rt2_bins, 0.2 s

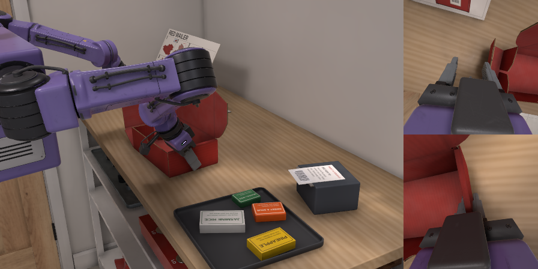R 520 -29 23, 48 -1 -88, -4 -100 -1, 14. L 533 339 108, 50 -2 -86, -3 -100 0, 59. Base. Camera -73 -1025 596, 49 78 -39, 84 -54 -3

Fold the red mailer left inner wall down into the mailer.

0 128 128 128 128 128 128 228 127 108 138 129 129 128 89 128 128 128
